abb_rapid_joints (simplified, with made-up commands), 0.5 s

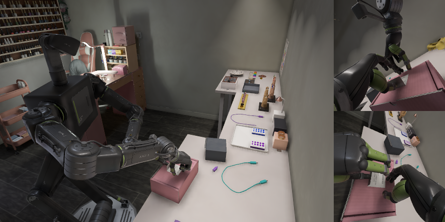R joints 89 41 -108 86 95 -38 2, 555 -147 107, -10 2 -99, 74 67 -6, 32, tips 15 23 124, 23 70 125, 6 70 125, -10 40 67, -21 39 60. L joints 48 9 -90 95 -41 -74 92, 520 -100 125, 76 -15 -63, -61 14 -78, 45, tips 16 -16 125, 24 -76 125, 6 -76 125, -10 -40 66, -21 -39 60. Torso joints 449. Base. Camera 587 -840 774, -9 88 -46, 100 7 -5
T_ROB_R: MoveAbsJ [89.4,40.8,-107.7,85.5,94.7,-38.3,1.7], v10, fine, tool0;
T_ROB_R: g_MoveTo 31.8;
T_ROB_R: Set_thumb [15.1,23.5,124.1];
T_ROB_R: Set_index [23.4,70.3,125.4];
T_ROB_R: Set_middle [6.2,70.4,125.1];
T_ROB_R: Set_ring [-9.8,40.0,66.6];
T_ROB_R: Set_little [-21.3,39.5,59.7];
T_ROB_L: MoveAbsJ [48.0,9.3,-89.6,94.7,-40.6,-74.2,91.6], v10, fine, tool0;
T_ROB_L: g_MoveTo 45.1;
T_ROB_L: Set_thumb [15.5,-15.9,124.6];
T_ROB_L: Set_index [24.0,-76.1,125.1];
T_ROB_L: Set_middle [5.8,-76.0,124.8];
T_ROB_L: Set_ring [-10.1,-39.9,66.3];
T_ROB_L: Set_little [-21.5,-39.2,59.7];
Set_torso [449.1];
Set_base [0.0,0.0,0.0];

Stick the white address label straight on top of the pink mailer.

T_ROB_R: MoveAbsJ [88.1,40.7,-109.3,86.9,92.1,-35.9,4.3], v40, fine, tool0;
T_ROB_R: Set_thumb [15.2,23.4,124.1];
T_ROB_R: Set_index [23.4,70.5,125.5];
T_ROB_R: Set_middle [6.2,70.1,125.0];
T_ROB_R: Set_ring [-9.9,40.1,66.7];
T_ROB_R: Set_little [-20.7,39.5,60.1];
T_ROB_L: MoveAbsJ [47.9,9.1,-89.8,94.2,-40.9,-74.1,91.9], v10, fine, tool0;
T_ROB_L: g_MoveTo 45.2;
T_ROB_L: Set_thumb [15.4,-16.5,124.6];
T_ROB_L: Set_ring [-10.1,-39.8,66.3];
T_ROB_L: Set_little [-20.9,-39.4,59.2];
Set_torso [451.7];
Set_base [0.1,-0.2,0.0];
